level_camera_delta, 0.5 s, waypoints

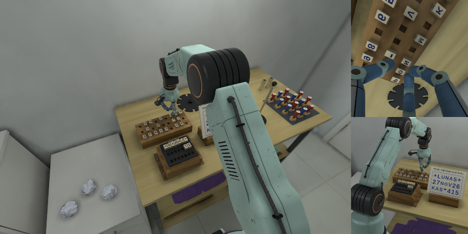R -29 593 616, -3 100 7, -41 -8 91, 18, tips 0 -36 146, 7 3 146, -7 3 146. Base. Camera 705, 0 73 69, 100 0 0

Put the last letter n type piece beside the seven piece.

R496538514502500500499t500501500i498500499m501501500 B500500500
